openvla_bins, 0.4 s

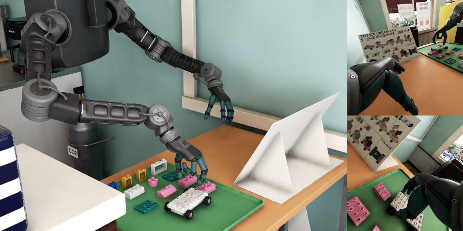R 54 194 1470, 4 94 35, 89 12 -44, 57, tips 15 10 125, 24 81 126, 6 82 126, -10 40 66. L 173 11 1906, -21 98 -4, -59 -10 80, 96, tips 15 12 123, 21 -106 124, 4 -106 125, -13 -107 122. Base. Camera 776, -3 -94 -34

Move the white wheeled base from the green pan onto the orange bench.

123 147 100 130 158 139 203 128 128 128 128 129 128 128 130 128 128 128 128 128 128 128 128 128 128 255 128 128 128 128 128 128 128 128 128 128 128 128 128 128 128
